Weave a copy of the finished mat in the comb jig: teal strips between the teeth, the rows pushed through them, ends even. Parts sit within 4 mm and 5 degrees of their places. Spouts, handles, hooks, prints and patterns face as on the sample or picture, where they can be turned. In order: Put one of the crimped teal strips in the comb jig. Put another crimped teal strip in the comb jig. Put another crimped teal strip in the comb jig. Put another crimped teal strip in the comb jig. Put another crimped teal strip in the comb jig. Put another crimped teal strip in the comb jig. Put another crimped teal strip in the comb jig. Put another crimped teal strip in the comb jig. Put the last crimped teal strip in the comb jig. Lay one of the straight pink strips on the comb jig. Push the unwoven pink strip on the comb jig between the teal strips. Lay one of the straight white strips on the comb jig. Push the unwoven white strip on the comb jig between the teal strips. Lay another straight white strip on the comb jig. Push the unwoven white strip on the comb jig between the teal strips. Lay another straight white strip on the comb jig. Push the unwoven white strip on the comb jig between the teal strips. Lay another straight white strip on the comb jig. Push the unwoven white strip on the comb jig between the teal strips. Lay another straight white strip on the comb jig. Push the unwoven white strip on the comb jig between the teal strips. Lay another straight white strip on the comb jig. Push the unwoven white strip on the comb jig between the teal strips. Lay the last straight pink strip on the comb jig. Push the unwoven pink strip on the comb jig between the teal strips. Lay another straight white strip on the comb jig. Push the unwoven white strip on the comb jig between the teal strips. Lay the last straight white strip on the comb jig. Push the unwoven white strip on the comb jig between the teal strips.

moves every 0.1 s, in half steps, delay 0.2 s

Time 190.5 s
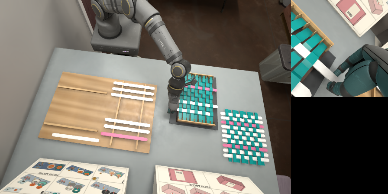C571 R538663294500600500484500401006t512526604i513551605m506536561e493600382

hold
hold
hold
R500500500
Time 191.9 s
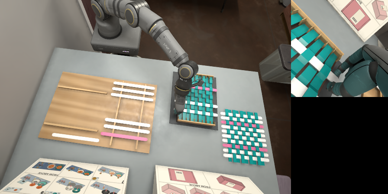C571 R545663293500600500484500401007t513525604i513552605m506536561e496608379

Rm500500501
R498496500
R498486500
R496472501
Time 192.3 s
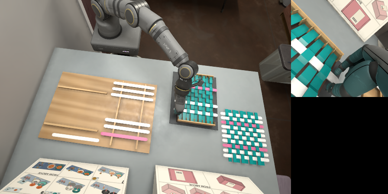C571 R545663293500600500484500401010t512523604i513555605m506536561e496608379

R478456507
R455446513
R413450526
R377460537500498500500
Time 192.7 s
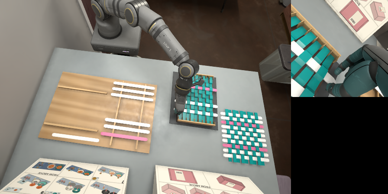C571 R545660293500600500484500401011t512523604i513556605m506536562e495606379

R348474546
R332486553
R327498555502498500500
R327508555
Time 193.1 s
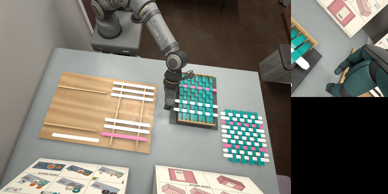C571 R529653297501600499485499401011t512523604i513556605m506536562e487589387

R343520551
R365530544502498500500
R403536531
R439536520
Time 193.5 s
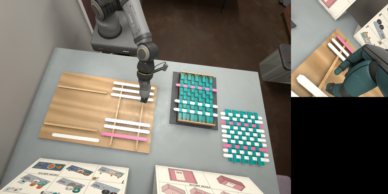C571 R503653305501600499486499401011t512523604i513556605m506536562e473576397

R469526509
R487516503
hold
hold
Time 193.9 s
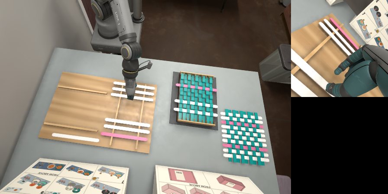C571 R491658308501600500487500401011t512523604i513556605m506536562e469573400

hold
hold
R498508500
R498516500
R498528500500500502500
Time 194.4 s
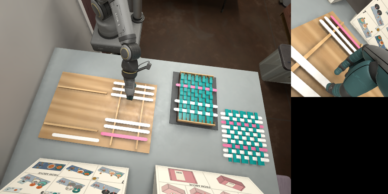C571 R490660309500600500487500401011t512523604i513556605m506536562e469573399

R498532500
R498532500
R498526500
R500516500
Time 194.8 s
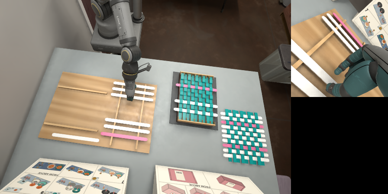C571 R490664309500600500487500401011t512523604i513556605m506536562e470574398

hold
hold
R498500500t500503500i500497500
Rt500505500i500495500
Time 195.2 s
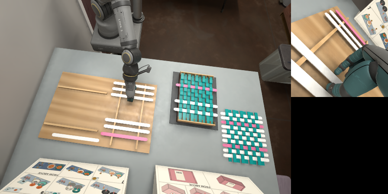C571 R491666309499600500487500401011t512523604i513556605m506536562e472575397

Ri500495500
Rt500504500i500494500
Rt501500500i500498499
hold
Rm500500499
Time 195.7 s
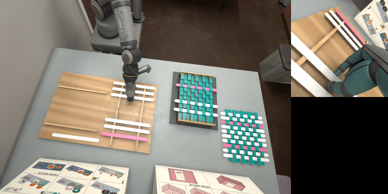C571 R491667309499600500487500401005t512527604i513552606m506536562e472575397

R498494500t500501500
R498486500
R498474500
R498466500
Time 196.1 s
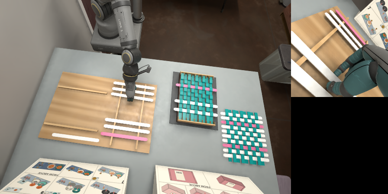C571 R491666309499600500487500401006t513525605i513551605m506536562e472575397

R498464500
R498468500
R498478500i500499500
hold
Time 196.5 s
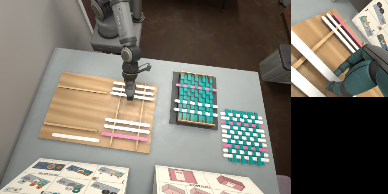C571 R490662309500600500487500401006t513525605i513551605m506536561e470574399

hold
Rt499502499
hold
hold
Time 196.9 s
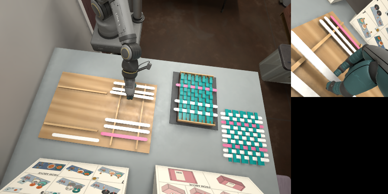C571 R490660309499600500487500401006t513525605i513551605m506536561e469573399

R502488500
R512476503
R541464510504500499500
R569462520506498500500
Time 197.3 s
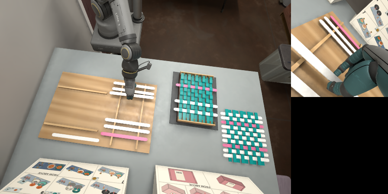C571 R490659309499600500487500401006t512526604i513552605m506536561e469573399

R587468524506498500500
R591480525506498500500t501501500
R591492525507498498500
R593504525509498498500
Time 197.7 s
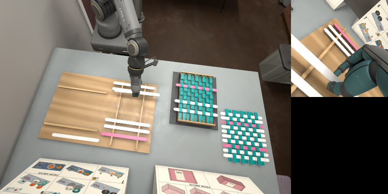C571 R497655311500600502487501401006t512526604i513552605m506536561e469573401

R595522526t500502500
R591540523506498500500
R570548518504500499500
R543546511504500499500
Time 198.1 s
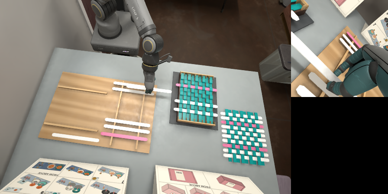C571 R513654315500600506488506401006t513526604i513552605m506536561e474575400

R517532506
R506516501
R500506500
hold
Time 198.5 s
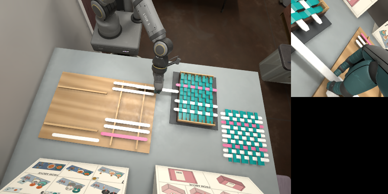C571 R522660318500600508488508401006t513526605i513552605m506536561e480579398

hold
R500502500498502500500
R504506501496504501500
R510508501494504500500
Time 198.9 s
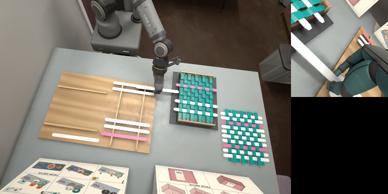C571 R523662318500600508488508401006t513526605i513552605m506536561e481579397

R515508498494504500500
R519504497
R521500497
R524496496
